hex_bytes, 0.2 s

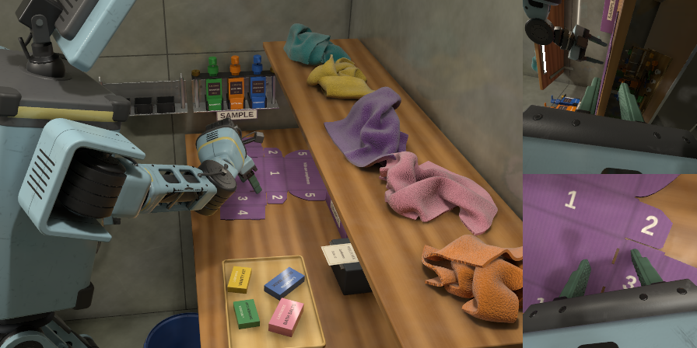R -23 908 1486, 36 90 24, 55 0 -83, 64. L -323 940 1430, 99 0 13, 0 100 0, 30. Base. Camera 937, 0 51 86, 100 -1 0

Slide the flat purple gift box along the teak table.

7F37E78A57F67F780D6A2800800800800800800B97800800800
